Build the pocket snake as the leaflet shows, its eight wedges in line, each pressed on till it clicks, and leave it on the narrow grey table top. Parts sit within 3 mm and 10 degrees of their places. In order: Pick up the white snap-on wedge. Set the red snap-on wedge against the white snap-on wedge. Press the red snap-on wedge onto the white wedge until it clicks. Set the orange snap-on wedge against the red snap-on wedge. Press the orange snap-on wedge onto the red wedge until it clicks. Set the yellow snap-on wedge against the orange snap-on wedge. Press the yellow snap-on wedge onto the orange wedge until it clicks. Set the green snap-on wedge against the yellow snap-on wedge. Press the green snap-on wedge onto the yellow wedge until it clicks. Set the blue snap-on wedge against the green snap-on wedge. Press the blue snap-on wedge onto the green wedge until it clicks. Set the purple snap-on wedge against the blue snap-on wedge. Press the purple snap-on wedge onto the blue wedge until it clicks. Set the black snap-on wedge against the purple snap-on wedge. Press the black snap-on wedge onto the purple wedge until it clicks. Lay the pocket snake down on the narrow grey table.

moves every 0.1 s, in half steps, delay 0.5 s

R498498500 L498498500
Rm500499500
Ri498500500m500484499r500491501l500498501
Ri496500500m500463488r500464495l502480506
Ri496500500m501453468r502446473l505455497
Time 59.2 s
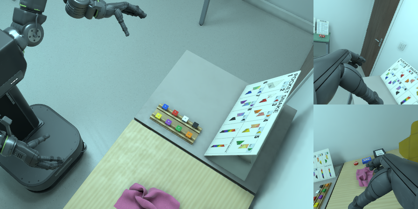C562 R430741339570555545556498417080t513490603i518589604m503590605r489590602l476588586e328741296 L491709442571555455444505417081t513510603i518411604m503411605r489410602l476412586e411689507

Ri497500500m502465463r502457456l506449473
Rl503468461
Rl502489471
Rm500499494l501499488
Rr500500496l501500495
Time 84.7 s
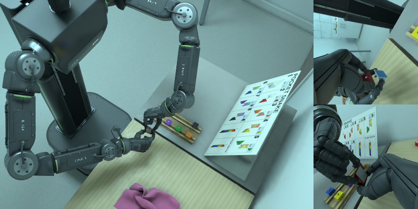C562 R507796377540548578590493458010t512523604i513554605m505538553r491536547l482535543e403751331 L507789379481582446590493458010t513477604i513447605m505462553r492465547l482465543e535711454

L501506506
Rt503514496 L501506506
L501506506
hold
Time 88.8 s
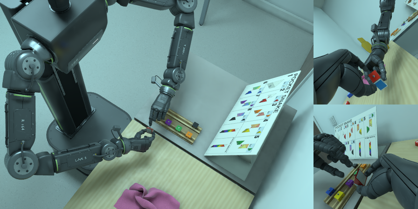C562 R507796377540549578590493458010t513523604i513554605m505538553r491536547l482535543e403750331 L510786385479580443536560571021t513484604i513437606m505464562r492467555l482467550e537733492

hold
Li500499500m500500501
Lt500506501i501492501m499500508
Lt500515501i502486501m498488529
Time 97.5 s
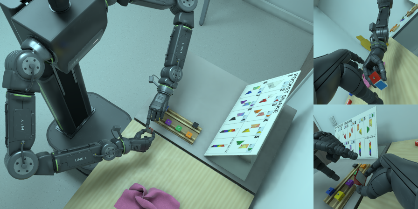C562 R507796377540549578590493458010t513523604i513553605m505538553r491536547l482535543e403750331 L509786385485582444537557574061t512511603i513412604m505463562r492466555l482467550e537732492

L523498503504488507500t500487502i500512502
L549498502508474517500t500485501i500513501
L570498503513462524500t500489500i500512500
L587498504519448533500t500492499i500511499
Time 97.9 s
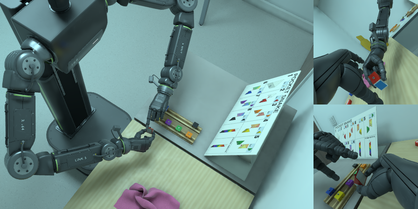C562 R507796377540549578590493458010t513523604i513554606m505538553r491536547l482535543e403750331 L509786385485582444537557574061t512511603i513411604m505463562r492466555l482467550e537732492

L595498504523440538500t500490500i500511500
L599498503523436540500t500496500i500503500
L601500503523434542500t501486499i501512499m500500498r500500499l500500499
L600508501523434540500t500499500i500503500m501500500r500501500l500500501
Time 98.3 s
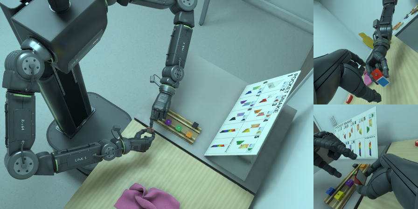C562 R507796377540549578590493458010t513523604i513554606m505538553r491536547l482535543e403750331 L515785385485582445526557578041t513497605i513424606m505463562r492466555l482467550e537732494

L598520501523434542500t500497500
L584534502525434540500t500494499i500507499r499500500l501500500
L568542502525434540500t500499500i500499500m500500501r500499500
L541548501522438536500
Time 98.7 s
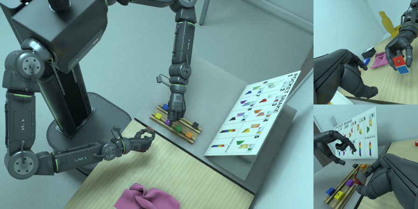C562 R507796377540549577590493458010t513523604i513554606m505538553r491536547l482535543e403750331 L531785386484586451485546587027t512488605i513434605m505463562r492466555l482467550e537731496

Rt500514496 L521550502519446533500
L506548501516460525500
L500544502512472516500
L498530500
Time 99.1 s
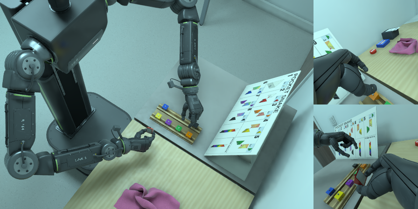C562 R507796377540549577590493457010t513523604i513554606m505538553r491536547l482535543e403750331 L549791386479588458438521575015t513480604i513442605m506463562r491466555l482467550e537732493

L498518502502494502500
L498506500500498500500
hold
L498498500
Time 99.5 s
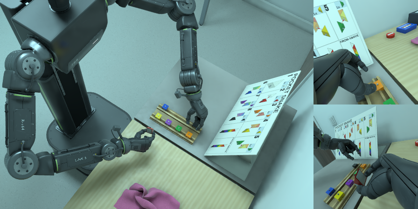C562 R507796377540549577590493457010t512523604i513554606m505538553r491536547l482535543e403750331 L552798386475588460419503558020t513483605i513438605m506463563r492466555l483467550e535738489

hold
hold
L498504498i500501500
L495510495
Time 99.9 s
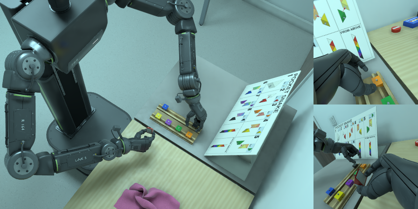C562 R507796377540549578590493458010t512523604i513554606m505538553r491536547l482535543e403750331 L552802386475588461416500555020t513483605i513438605m506463563r492466555l483467550e535740488

L492522490498502500500
L491528486
L488532484
L488532484
L489528488500500500500
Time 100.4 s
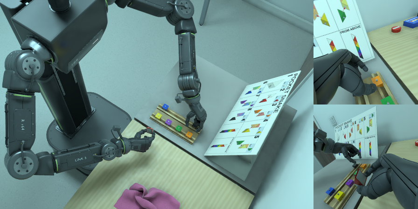C562 R507796377540549578590493458010t512523604i513554606m505538553r491536547l482535543e403750331 L552803385475588461416500555020t513483605i513439605m506463563r492466555l483467550e534741488

L492522490t500497500i499502500
L495514495t500495500i499504500
L498504498498500502500t500495500i500504500
Lt500495500i500505500
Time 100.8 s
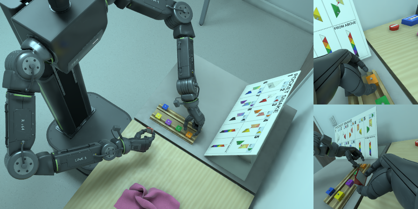C562 R507796377540549578590493457010t512523604i513554606m505538553r491536547l482535543e403750331 L550808383474588460417501555019t513483605i513439605m506463563r492466555l483467550e533744484

L498498502t500496500i500505500
Lt500496500i500505500
Lt500497499i501503499
Lt500492498i501508498m500500498r500500499l500500499
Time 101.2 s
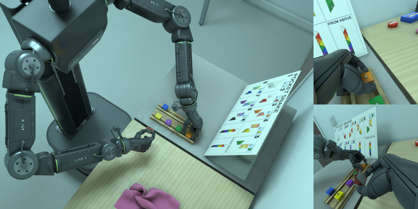C562 R507796377540549578590493458010t512523604i513554606m505538553r491536547l482535543e403750331 L549811381473588460417500555013t513479605i513442605m506463563r492466555l483467550e532746482

Lt501486496i502513496m500500497r500500497l500500498
Lt501486496i502514496
Lt501485495i502515495m500500497l500500498
Lm500500497r500500498l500500498
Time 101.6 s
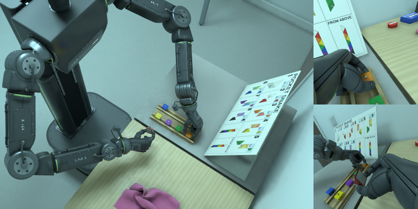C562 R507796377540549578590493458010t512523604i513554606m505538553r491536547l482535543e403750331 L549811381473587460417500555011t513477605i513444606m506463563r492466555l483467550e532746482

L498496502r500500498
R505500497500506500500 L498480502m500500497r500500498l501499498
R515500493500516502500 L498458500500500498500e513474505
R527498484499528504500 L498428500502502498500m500500497r500500498l500499498
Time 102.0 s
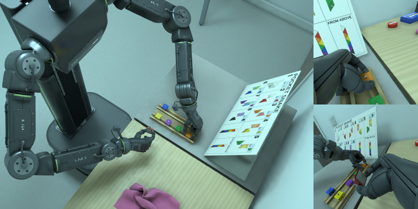C562 R507796377540549578590493458010t512523604i513554606m505538553r491536547l482535543e403750331 L549811381473587460417500555009t513476604i513445605m506463559r492466552l482467547e532746482

R540498477497540505500 L496408499505504493500
R547496471497548507500t502514496 L479394488515514482500
R551498471497552507500e516556546 L456396475524524470500m500499498r499499498l500499499
R550498469497552507500 L435414463532532460500
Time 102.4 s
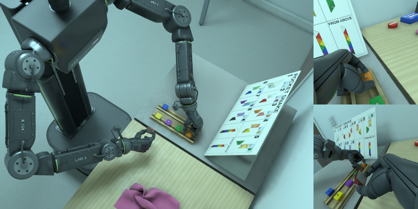C562 R508796377543549576589493455010t512523604i513554606m505538553r491536547l482535543e403752332 L549808381473588460417500555009t513476604i513445605m506463556r492466550l483466545e533745483

R549498469497550505500 L423440457535536455500
R540498475499542504500 L421468458534534458500e502460414
R529496483498532502500 L430486462529528463500
R517498492498518502500 L447500471519518475500r500499499
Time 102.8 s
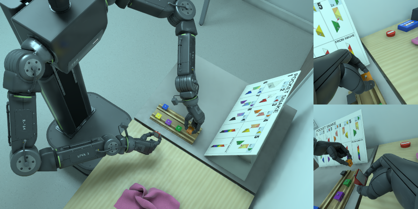C562 R517796372558551563575496434010t512523604i513554606m505538553r491536547l482535543e403760338 L547792380479592467421504561009t513476604i513445605m506463554r492466548l482465544e537735483

L467506481
L481508490503504497500
L489508494
hold
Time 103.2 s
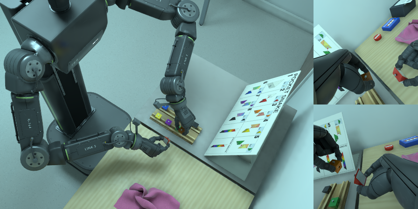C562 R525796366571554545555497416010t513523604i513554606m505538553r491536547l482535543e408767345 L533785373501600490437508577009t513476604i513445605m506462553r491465547l482465543e538728469

hold
hold
hold
L496500499
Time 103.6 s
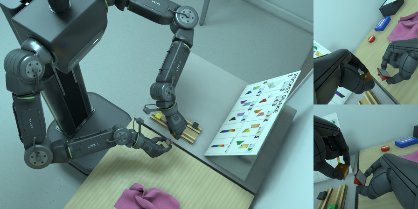C562 R525796366572555543553497415010t513523604i513554606m505538553r491536547l482535543e409768346 L530786371504600493440508579009t513476604i513445605m506462553r491464547l482465543e536728464

L493500497
L493500495498500500500
L493500495
L493502495
L493502497
L493502497
